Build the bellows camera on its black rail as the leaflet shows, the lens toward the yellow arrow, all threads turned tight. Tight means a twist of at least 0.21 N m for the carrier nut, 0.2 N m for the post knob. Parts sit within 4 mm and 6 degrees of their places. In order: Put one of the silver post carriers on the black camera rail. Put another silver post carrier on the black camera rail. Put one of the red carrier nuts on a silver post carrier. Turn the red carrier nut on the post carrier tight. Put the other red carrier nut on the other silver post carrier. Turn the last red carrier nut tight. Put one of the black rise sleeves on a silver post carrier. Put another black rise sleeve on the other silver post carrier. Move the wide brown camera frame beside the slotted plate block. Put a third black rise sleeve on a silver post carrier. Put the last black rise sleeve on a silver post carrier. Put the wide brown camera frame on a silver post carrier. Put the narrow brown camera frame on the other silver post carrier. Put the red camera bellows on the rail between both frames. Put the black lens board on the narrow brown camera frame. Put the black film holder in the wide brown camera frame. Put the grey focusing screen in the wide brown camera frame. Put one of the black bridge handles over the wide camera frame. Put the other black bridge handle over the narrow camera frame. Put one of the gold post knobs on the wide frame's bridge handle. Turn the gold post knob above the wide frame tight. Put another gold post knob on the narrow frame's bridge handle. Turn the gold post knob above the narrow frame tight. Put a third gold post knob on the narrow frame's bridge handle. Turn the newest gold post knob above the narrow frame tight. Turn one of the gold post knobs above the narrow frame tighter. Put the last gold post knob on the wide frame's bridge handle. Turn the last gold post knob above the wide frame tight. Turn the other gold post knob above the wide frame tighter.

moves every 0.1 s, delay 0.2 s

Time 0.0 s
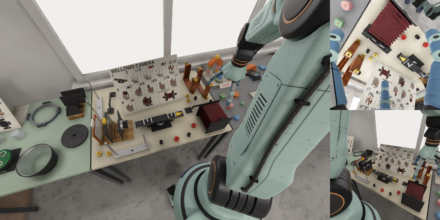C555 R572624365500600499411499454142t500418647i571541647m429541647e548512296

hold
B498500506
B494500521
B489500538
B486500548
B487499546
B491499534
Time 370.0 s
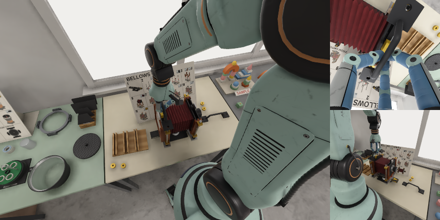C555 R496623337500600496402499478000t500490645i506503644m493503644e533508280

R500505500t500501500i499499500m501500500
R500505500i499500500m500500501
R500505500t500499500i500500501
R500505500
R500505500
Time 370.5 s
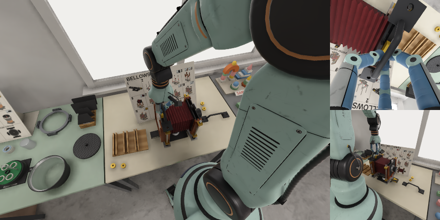C555 R496625337502600496403501478002t500490646i507504645m492504645e532508282

R500505500i502501500m499501500
R500504500t500498501i504502501m497502501
hold
hold
hold
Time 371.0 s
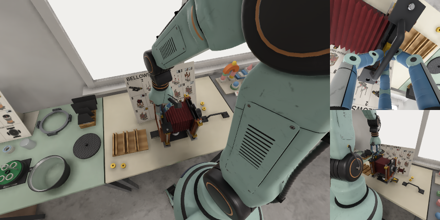C555 R496628337502600496403501478006t500488646i509505646m491505646e531509283

R500500500t500501500
Rt500499500i502501499m498501500
Rt500488500i512507499m490506500
R500499500t500486499i513508499
Rt500490499i509505500
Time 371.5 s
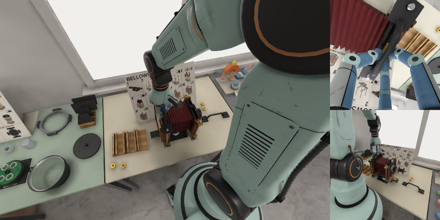C555 R496628337502600496403501478012t500485647i512507647m488507647e531509283

Rt500498500i502501501
Rt500502500
hold
hold
hold
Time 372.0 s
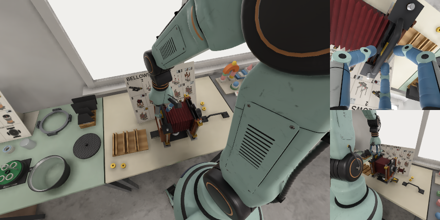C555 R496628337502600496403501478034t500475646i522513647m480512647e531509283

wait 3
R500490500
R500480500
R501473499501500501500
R500470499503500501500
R500475499503500501500
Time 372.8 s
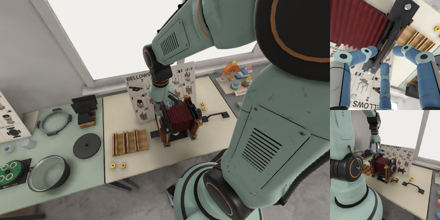C555 R496622337501600496403500478032t500476646i521512647m480512647e533508281

R500484499502500500500
R500492501
R500497501500500500500
hold
hold
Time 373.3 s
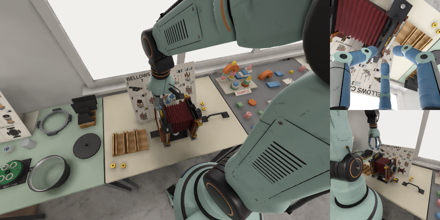C555 R496612337500600500403500478032t500476646i521512647m480512647e538506273

B499500500
B491502499
B478505499
B468506498
B470506498
B482504499
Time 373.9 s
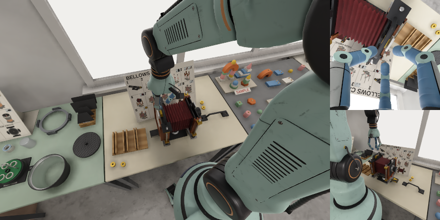C556 R496613337500600499402500478032t500476646i521512647m480512647e538506271

hold
hold
R499502503
hold
hold
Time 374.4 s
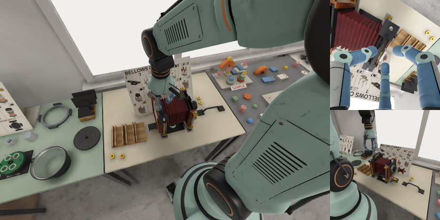C555 R496612337500600500403500478032t500476646i521512647m480512647e538506272

hold
hold
R510503506500502500500t500498501i501501500m498501500
R523506512500504500500
R536510518500506500500t500499500
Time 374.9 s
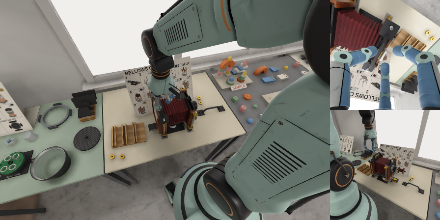C555 R496612337500600500403500478032t500476646i521512647m480512647e538506273

R546513524500508500500
R551514527500510499500
R554514529501510499500
R555514530501510499500
R555516529500510499500
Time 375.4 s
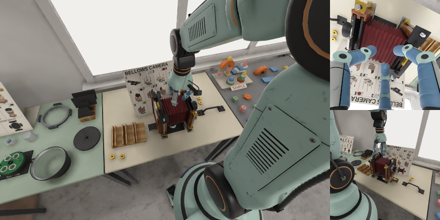C555 R516618348499600499400499490036t500474647i522513647m478513647e537507278

R551525527500510499500
R547535525501509499500
R542543523501508499500
R537548520501507499500
R536550520501506498500
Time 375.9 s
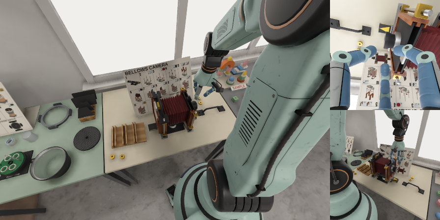C555 R547633364499600499401499510036t500474646i522513647m478513647e542514301

R536551520501506499500
R535551520501507499500
R535550519501507499500
R531544517501506499500
R526538514501505499500
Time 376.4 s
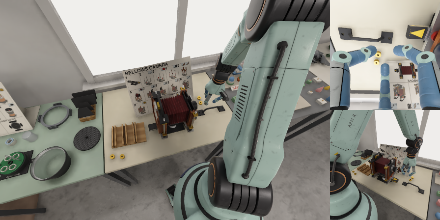C555 R565657373499600499402499521036t500474646i522513647m478513647e551526321

R518527510501503499500
R512517507501502500500
R506509504
hold
hold
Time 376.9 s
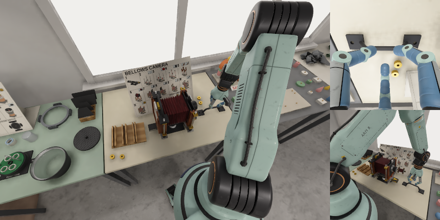C555 R577675380499600500404500529036t500474646i522513647m478513647e560540333

hold
R499507500
R499515499
R500520499
R500521500
